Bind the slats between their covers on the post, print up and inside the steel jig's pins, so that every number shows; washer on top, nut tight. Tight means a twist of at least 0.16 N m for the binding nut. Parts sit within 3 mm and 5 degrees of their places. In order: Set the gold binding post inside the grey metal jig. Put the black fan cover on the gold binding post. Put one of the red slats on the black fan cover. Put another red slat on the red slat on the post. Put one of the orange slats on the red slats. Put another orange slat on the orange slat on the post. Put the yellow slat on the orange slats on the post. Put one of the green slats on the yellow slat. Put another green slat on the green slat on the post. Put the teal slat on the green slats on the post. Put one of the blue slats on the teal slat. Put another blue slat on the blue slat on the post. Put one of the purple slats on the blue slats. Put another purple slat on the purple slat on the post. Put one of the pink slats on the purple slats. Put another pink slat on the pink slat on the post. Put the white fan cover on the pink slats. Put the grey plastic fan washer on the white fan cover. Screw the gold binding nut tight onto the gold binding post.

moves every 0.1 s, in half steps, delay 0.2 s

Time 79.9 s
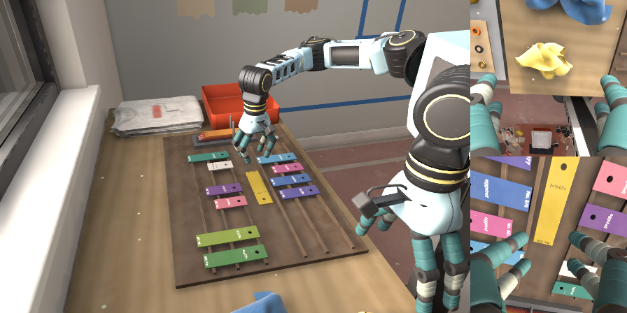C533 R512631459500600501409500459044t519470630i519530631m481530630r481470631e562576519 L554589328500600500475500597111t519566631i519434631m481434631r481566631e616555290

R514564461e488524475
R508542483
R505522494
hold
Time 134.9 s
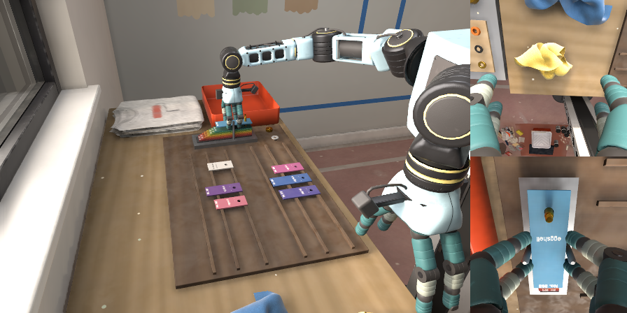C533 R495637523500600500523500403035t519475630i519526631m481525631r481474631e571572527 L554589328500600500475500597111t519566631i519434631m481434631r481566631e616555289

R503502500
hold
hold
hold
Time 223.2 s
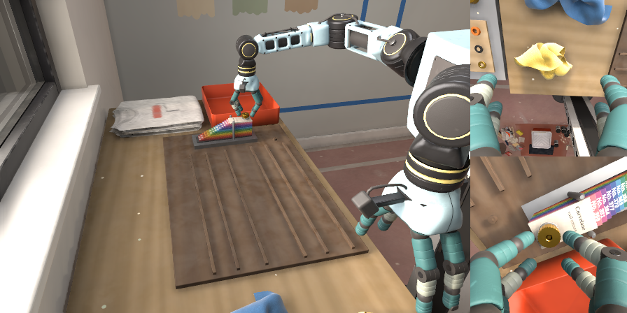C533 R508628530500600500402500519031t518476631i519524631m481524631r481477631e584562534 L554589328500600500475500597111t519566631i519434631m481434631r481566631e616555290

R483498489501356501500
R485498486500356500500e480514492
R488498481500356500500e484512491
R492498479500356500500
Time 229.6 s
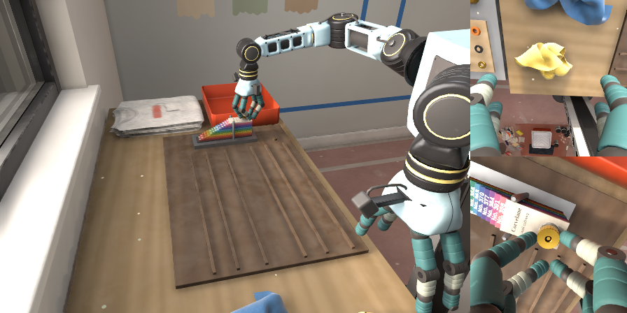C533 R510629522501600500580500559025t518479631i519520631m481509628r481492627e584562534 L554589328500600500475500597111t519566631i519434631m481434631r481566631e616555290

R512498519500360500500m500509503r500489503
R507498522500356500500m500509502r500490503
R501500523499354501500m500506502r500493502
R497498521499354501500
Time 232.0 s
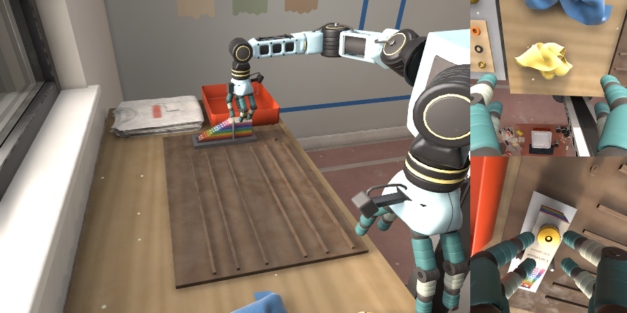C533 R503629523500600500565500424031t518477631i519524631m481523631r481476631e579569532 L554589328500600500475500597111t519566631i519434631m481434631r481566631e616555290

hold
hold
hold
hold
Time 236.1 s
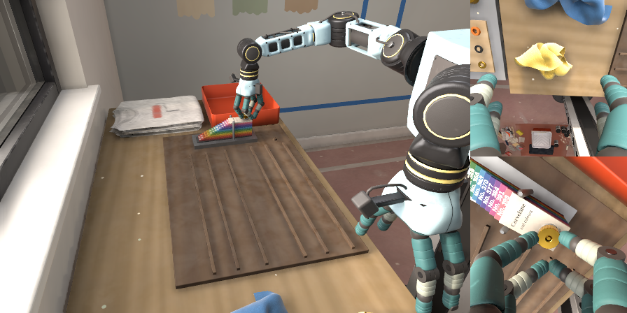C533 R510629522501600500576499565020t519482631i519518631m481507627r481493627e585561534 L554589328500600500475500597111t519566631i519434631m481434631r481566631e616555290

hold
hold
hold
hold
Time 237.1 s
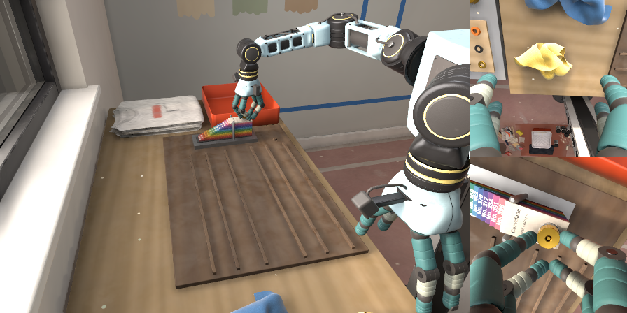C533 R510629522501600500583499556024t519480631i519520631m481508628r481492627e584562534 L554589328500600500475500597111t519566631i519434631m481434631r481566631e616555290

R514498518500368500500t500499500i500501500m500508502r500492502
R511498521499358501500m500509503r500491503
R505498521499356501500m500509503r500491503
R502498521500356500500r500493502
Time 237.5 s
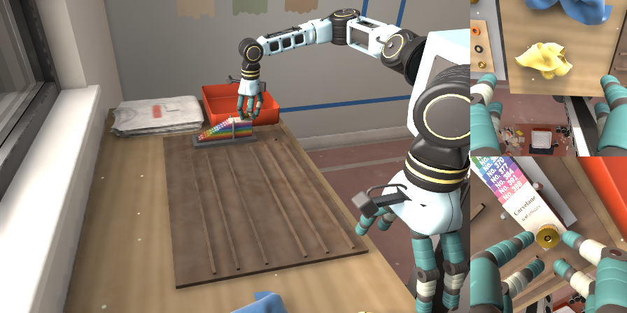C533 R511629524500600501535499594031t519477631i519523631m481515629r481486628e586559534 L554589328500600500475500597111t519566631i519434631m481434631r481566631e616555290

R497498521500356500500m500504501
R492498520500356500500
R489498517500354500500
R486498515500354500500m500501500r500499500
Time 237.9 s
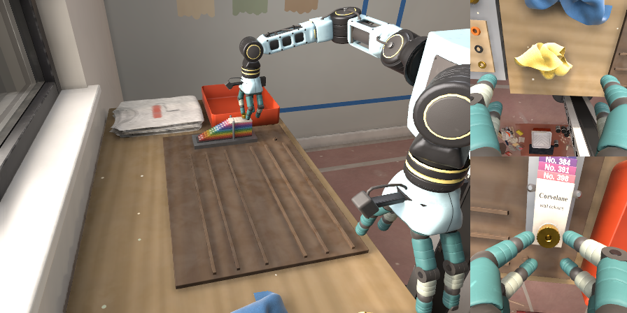C533 R511629528500600500456500590030t519477631i519523631m481522631r481478631e586558535 L554589328500600500475500597111t519566631i519434631m481434631r481566631e616555290

R483498509500356500500
R480498507500356503500
R479498502500356503500
R480498498501356501500
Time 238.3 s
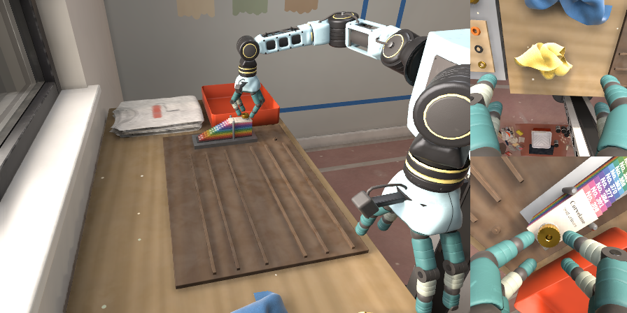C533 R509629530500600500404500529030t519477631i519523631m481523631r481477631e584561534 L554589328500600500475500597111t519566631i519434631m481434631r481566631e616555290

R483500492501356501500
R482500487500356500500
R485498484500356500500
R488498481501356501500e483514492
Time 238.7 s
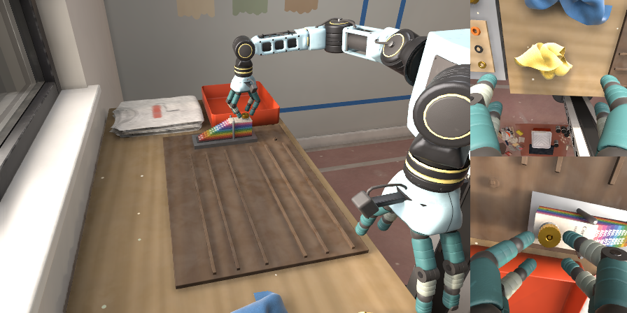C533 R505629530500600500413500450030t519477631i519523631m481523631r481477631e582566533 L554589328500600500475500597111t519566631i519434631m481434631r481566631e616555290

R492498479501354501500
R498498476501354501500
R502498477500356500500
R508498477500356500500
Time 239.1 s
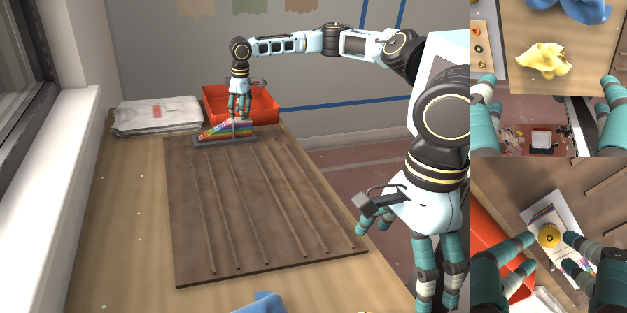C533 R503629527500600500477500403030t519477631i519523631m481523631r481477631e579569532 L554589328500600500475500597111t519566631i519434631m481434631r481566631e616555290

R510498477500356500500
R513498480500360500500
R515498484500378500500
R514498491500404500500
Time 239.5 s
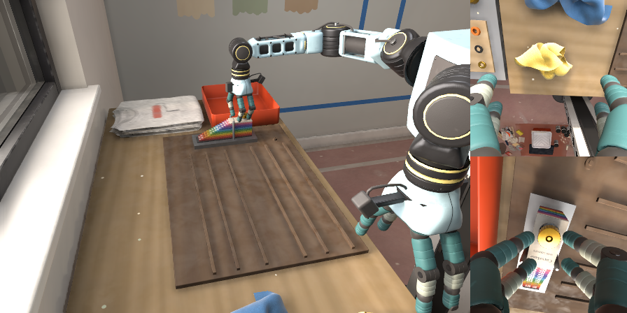C533 R503629523500600500555500417030t519477631i519523631m481523631r481477631e579569532 L554589328500600500475500597111t519566631i519434631m481434631r481566631e616555290

R510498495500440500500
hold
hold
hold
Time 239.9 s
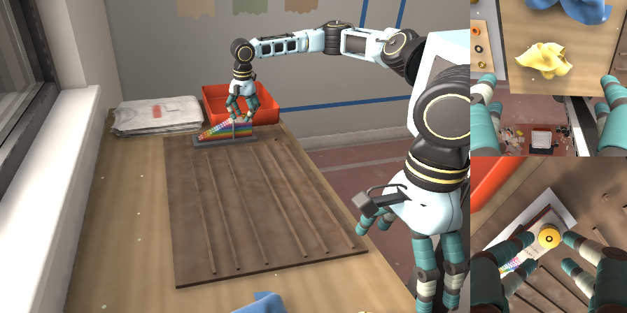C533 R505629522501600500589500455030t519477631i519523631m481523631r481477631e580568532 L554589328500600500475500597111t519566631i519434631m481434631r481566631e616555290

hold
R504500498t500506500i500494500m500494500r500505500
Rt500502499i500496499m500497499r500503499
Rt500508498i500487496m500487496r500513497
R504498498500502500500t500504500i500498500m500495500r500504500
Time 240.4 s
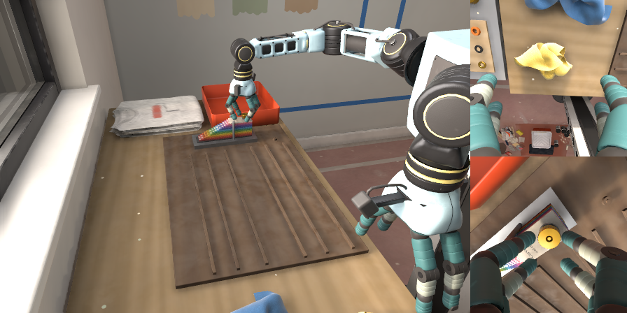C533 R505629522501600500590499457025t519480631i519521631m481521631r481479631e580567532 L554589328500600500475500597111t519566631i519434631m481434631r481566631e616555290

Rt500498501i500501501
Rm500499502r500501502
R501498499500506500500t500503499i500495499m500498500r500502500
R500498500499512501500t500512496i500483494m500487494r500514494
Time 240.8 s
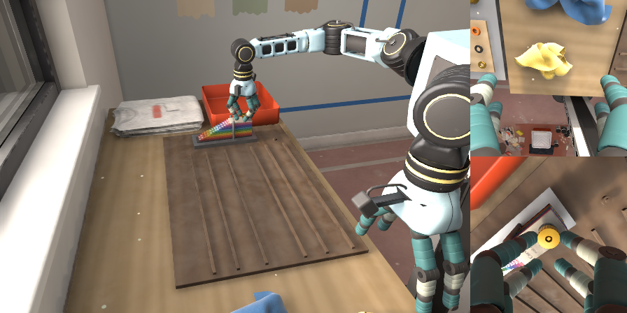C533 R505629522501600500590499456024t519480631i519520631m481515630r481484630e581567532 L554589328500600500475500597111t519566631i519434631m481434631r481566631e616555290

R497498503499530501500t500519493i500473488m500477488r500524488
R496498504500554500500t500520491i500470484m500476486r500524486
R493498507500584500500t500520492m500482490r500518490
R492498512500610500500i500470484
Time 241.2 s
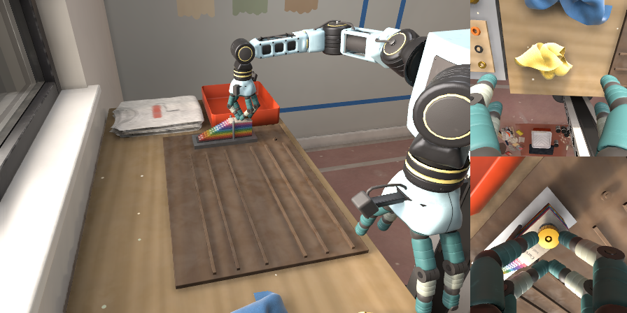C533 R505629522500600499585499448019t518483630i519518631m481506627r481494627e580567532 L554589328500600500475500597111t519566631i519434631m481434631r481566631e616555290

R491498516501626501500
R494498519503632500500
R498498520501634499500
R502498521500636500500
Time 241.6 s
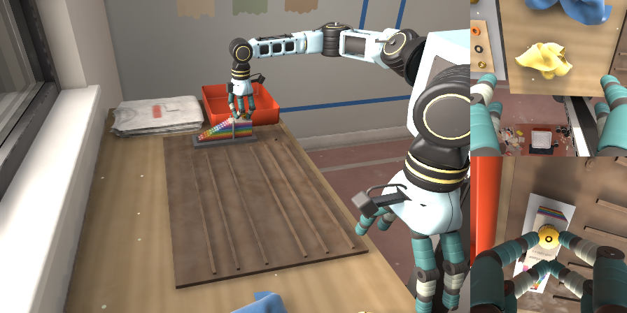C533 R503629524500600499549499413019t518483630i519518631m481505627r481495627e579569532 L554589328500600500475500597111t519566631i519434631m481434631r481566631e616555290

R507498520500636500500
R511498518500636500500
R515498516500636500500
R518498516500636500500
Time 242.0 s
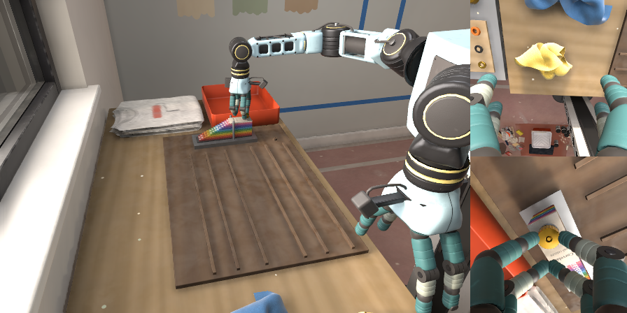C533 R503629527500600500466500406019t518483630i519518631m481505627r481495627e579569532 L554589328500600500475500597111t519566631i519434631m481434631r481566631e616555290

R520498513500636500500
R522498509500634500500
R521498503500624500500
R521498500500614500500
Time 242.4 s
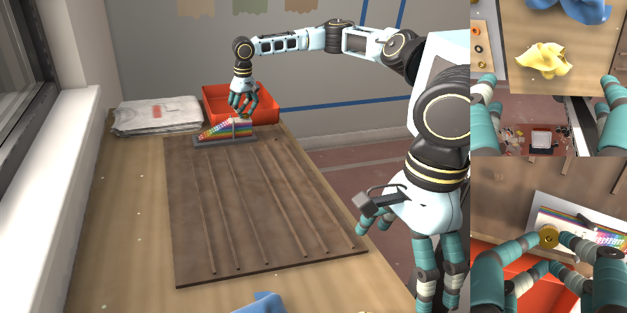C533 R505629530500600500410499457019t518483630i519518631m481505627r481495627e582566533 L554589328500600500475500597111t519566631i519434631m481434631r481566631e616555290

R518498498500600500500
R517498496500586500500
R514498497500572500500
R513498495499560499500
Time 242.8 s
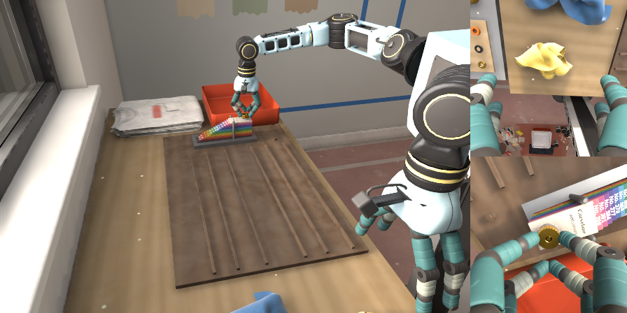C533 R508629530499600500402499518019t518483630i519518631m481505627r481495627e584562534 L554589328500600500475500597111t519566631i519434631m481434631r481566631e616555290

R508498497499542499500
hold
R504498498500508500500
hold
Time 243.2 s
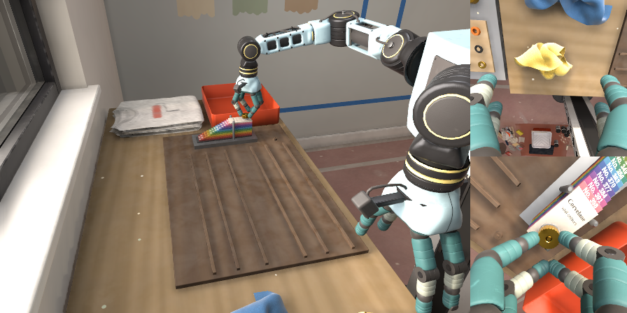C533 R509629530500600500413500549019t518483630i519518631m481505627r481495627e585560534 L554589328500600500475500597111t519566631i519434631m481434631r481566631e616555290

hold
hold
R506498497500512500500
R507498495500526500500
R508498494500536500500
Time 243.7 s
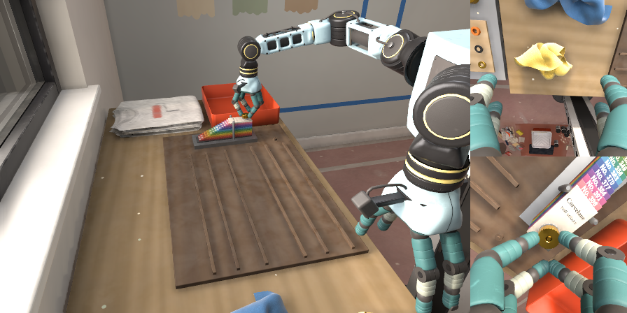C533 R510629530500600500414500550019t518483630i519518631m481505627r481495627e585560534 L554589328500600500475500597111t519566631i519434631m481434631r481566631e616555290

R508498494500540500500
R508498494500542500500
R507498493500542500500
R505498494500542500500
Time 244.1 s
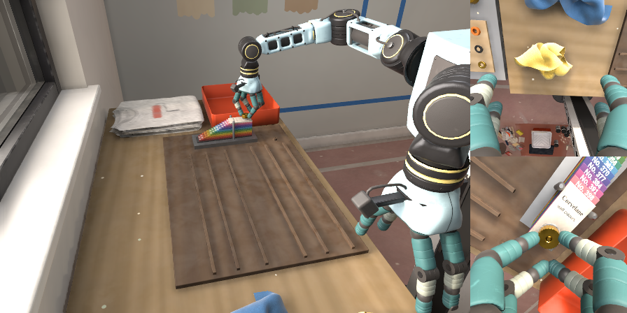C533 R510629529500600500423500564019t518483630i519518631m481505627r481495627e586559534 L554589328500600500475500597111t519566631i519434631m481434631r481566631e616555290

R505498494500540500500
R504498496500528500500
hold
hold
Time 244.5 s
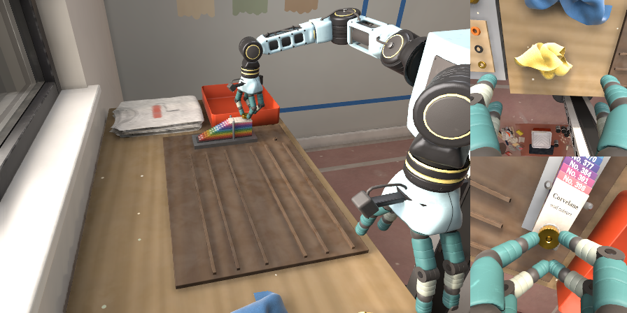C533 R511629528500600500440500580019t518483630i519518631m481505627r481495627e586559534 L554589328500600500475500597111t519566631i519434631m481434631r481566631e616555290

hold
hold
R504498498500506500500
R504498498500510500500
R504498498500514500500
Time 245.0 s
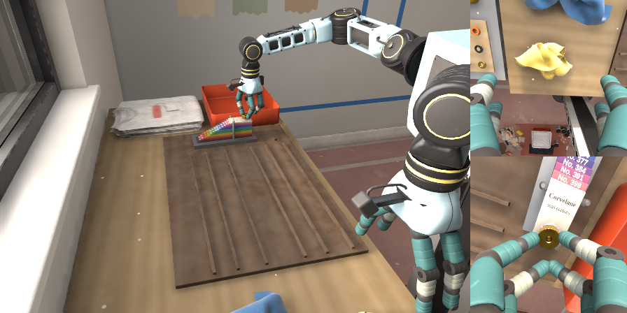C533 R511629528500600500445500584019t518483630i519518631m481505627r481495627e586559534 L554589328500600500475500597111t519566631i519434631m481434631r481566631e616555290

R504498498500512500500
R504498498500510500500
hold
hold
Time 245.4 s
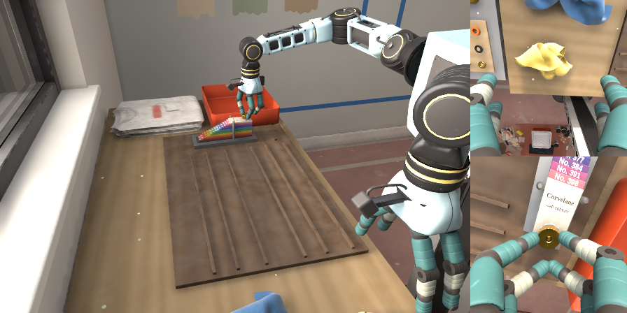C533 R511629528500600501450500587019t518483630i519518631m481505627r481495627e586558535 L554589328500600500475500597111t519566631i519434631m481434631r481566631e616555290

hold
Rt501515495i499476490m500486493r500513493
Rt500505499i500492498m500495498r500505498
Rt500499500i500501500m500501500r500499500
Rt500497500i500503500m500503500r500497500
Rt500495500i500505500m500505500r500495500
Rt501486500i500513499m500518502r500482502
Rt501489500m500520503r500481503
